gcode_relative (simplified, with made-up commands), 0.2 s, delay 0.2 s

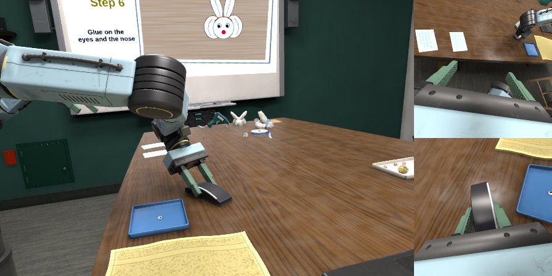R 362 -479 21, -20 -69 -70, -96 28 -1, 44. L 429 68 213, 26 -71 -65, -89 -44 13, 110. Camera -171 -833 298, 82 52 -22, 52 -85 -7

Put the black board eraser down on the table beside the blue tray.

T1 G91 G1 X0.0 Y0.0 Z-0.6 A0.2 B-0.1 C-0.2 S69.5
